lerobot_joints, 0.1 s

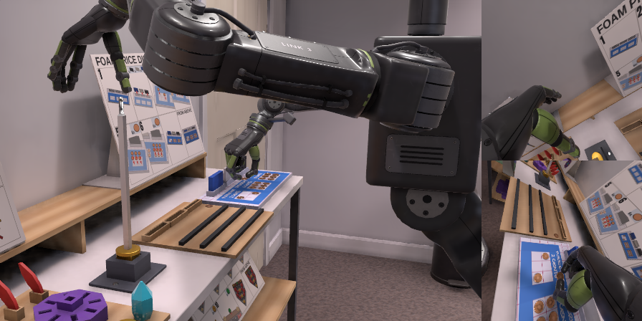R joints 50 71 -59 106 92 -52 -28, 445 -284 42, 0 0 -100, 59 80 0, 6, tips 18 32 107, 18 61 108, 6 44 67, -10 41 60, -22 40 54. L joints 101 40 -71 91 71 -92 48, 563 190 324, 0 0 -100, -100 0 0, 96, tips 15 12 123, 21 -106 124, 4 -106 125, -13 -107 122, -28 -104 102. Torso joints 356. Base. Camera 45 958 395, 30 -93 -22, -95 -31 1
{"right_j1.pos": 49.7, "right_j2.pos": 71.5, "right_j3.pos": -59.4, "right_j4.pos": 106.5, "right_j5.pos": 92.3, "right_j6.pos": -51.8, "right_j7.pos": -27.6, "right_grip.pos": 6, "right_thumb_x.pos": 17.9, "right_thumb_y.pos": 31.8, "right_thumb_z.pos": 106.7, "right_index_x.pos": 18.0, "right_index_y.pos": 60.5, "right_index_z.pos": 108.2, "right_middle_x.pos": 6.0, "right_middle_y.pos": 44.0, "right_middle_z.pos": 67.5, "right_ring_x.pos": -9.8, "right_ring_y.pos": 41.4, "right_ring_z.pos": 60.2, "right_little_x.pos": -21.8, "right_little_y.pos": 40.2, "right_little_z.pos": 54.2, "left_j1.pos": 101.4, "left_j2.pos": 40.0, "left_j3.pos": -71.2, "left_j4.pos": 90.9, "left_j5.pos": 70.7, "left_j6.pos": -91.9, "left_j7.pos": 47.5, "left_grip.pos": 100, "left_thumb_x.pos": 15.0, "left_thumb_y.pos": 12.0, "left_thumb_z.pos": 123.1, "left_index_x.pos": 21.1, "left_index_y.pos": -105.6, "left_index_z.pos": 124.2, "left_middle_x.pos": 4.0, "left_middle_y.pos": -106.2, "left_middle_z.pos": 125.3, "left_ring_x.pos": -12.6, "left_ring_y.pos": -106.9, "left_ring_z.pos": 121.5, "left_little_x.pos": -28.2, "left_little_y.pos": -104.3, "left_little_z.pos": 102.2, "t1.pos": 355.9, "forward.pos": 0.0, "left.pos": 0.0, "turn_left.pos": 0.0}

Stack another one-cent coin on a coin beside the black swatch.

{"right_j1.pos": 47.2, "right_j2.pos": 76.8, "right_j3.pos": -57.8, "right_j4.pos": 103.2, "right_j5.pos": 98.5, "right_j6.pos": -50.7, "right_j7.pos": -33.7, "right_grip.pos": 2, "right_thumb_x.pos": 17.9, "right_thumb_y.pos": 33.7, "right_thumb_z.pos": 105.7, "right_index_x.pos": 18.3, "right_index_y.pos": 57.5, "right_index_z.pos": 106.9, "right_middle_x.pos": 6.0, "right_middle_y.pos": 44.1, "right_middle_z.pos": 67.7, "right_ring_x.pos": -9.9, "right_ring_y.pos": 42.1, "right_ring_z.pos": 59.4, "right_little_x.pos": -21.5, "right_little_y.pos": 40.2, "right_little_z.pos": 54.2, "left_j1.pos": 101.4, "left_j2.pos": 40.0, "left_j3.pos": -71.2, "left_j4.pos": 90.9, "left_j5.pos": 70.7, "left_j6.pos": -91.9, "left_j7.pos": 47.5, "left_grip.pos": 100, "left_thumb_x.pos": 15.0, "left_thumb_y.pos": 11.9, "left_thumb_z.pos": 123.1, "left_index_x.pos": 21.1, "left_index_y.pos": -105.6, "left_index_z.pos": 124.2, "left_middle_x.pos": 4.0, "left_middle_y.pos": -106.2, "left_middle_z.pos": 125.3, "left_ring_x.pos": -12.6, "left_ring_y.pos": -106.9, "left_ring_z.pos": 121.5, "left_little_x.pos": -28.2, "left_little_y.pos": -104.3, "left_little_z.pos": 102.2, "t1.pos": 355.9, "forward.pos": -0.1, "left.pos": 0.2, "turn_left.pos": 0.0}
